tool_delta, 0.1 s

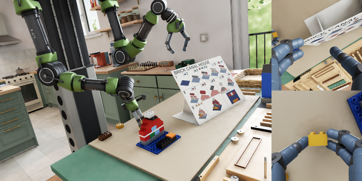R -48 412 929, 25 96 8, 32 0 -95, 28, tips 0 -21 145, 12 25 146, -12 23 147. L 208 92 1038, 0 100 0, 100 0 4, 46, tips 0 32 146, 12 -30 146, -12 -31 147. Base. Camera 467, -4 25 97, 99 17 0

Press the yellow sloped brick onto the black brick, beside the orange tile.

R499500500500523500485t500505499i500498500m500492498 L500500500500500500500t500500500i500500500m500500500 B500500500
